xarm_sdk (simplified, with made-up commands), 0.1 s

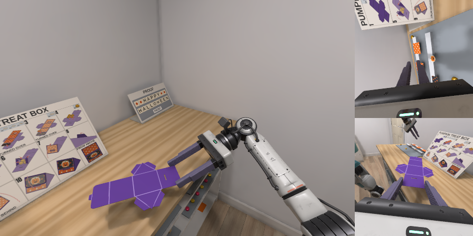R 518 -127 140, -4 90 -42, 100 4 0, 75. L 481 557 176, 60 44 -67, -54 -39 -74, 20. Base. Head -16 27. Camera 158 -26 523, 85 -25 -46, -28 -96 0
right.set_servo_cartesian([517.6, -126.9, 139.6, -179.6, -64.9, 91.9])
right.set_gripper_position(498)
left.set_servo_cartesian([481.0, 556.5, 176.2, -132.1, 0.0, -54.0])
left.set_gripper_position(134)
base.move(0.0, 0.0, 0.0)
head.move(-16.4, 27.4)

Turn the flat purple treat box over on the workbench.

right.set_servo_cartesian([517.4, -127.6, 140.6, -179.8, -64.9, 92.0])
right.set_gripper_position(467)
left.set_servo_cartesian([481.4, 556.3, 176.4, -132.1, 0.1, -53.9])
base.move(28.6, 0.8, 3.8)
